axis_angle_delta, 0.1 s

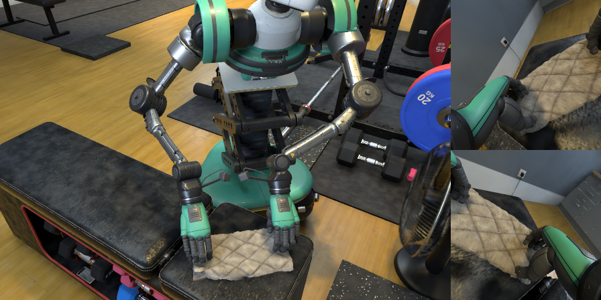R 571 -314 483, 5 7 -100, 100 -4 5, 52, tips 15 13 124, 21 80 126, 4 80 125, -12 81 122, -28 83 109. L 584 -116 481, 2 -7 -100, -100 4 -3, 52, tips 15 -14 124, 21 -80 125, 4 -80 126, -13 -81 121, -28 -83 109. Camera 1169 -402 1268, -78 19 -59, 23 97 1

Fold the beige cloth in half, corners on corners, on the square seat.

right position: -0.3 0.1 -0.1; rotation: -0.74 0.53 0.42 0.1; thumb: 0.0 0.0 0.0; index: 0.0 -0.1 0.0; middle: 0.0 0.0 0.0; ring: 0.0 0.0 0.0; little: 0.0 0.0 0.0
left position: -0.4 0.0 -0.1; rotation: 0.17 0.88 -0.44 0.1; gripper: 5.2; thumb: 0.0 0.0 0.0; index: 0.0 0.0 0.0; middle: 0.0 0.0 0.0; ring: 0.0 0.1 0.0; little: 0.0 0.1 0.0
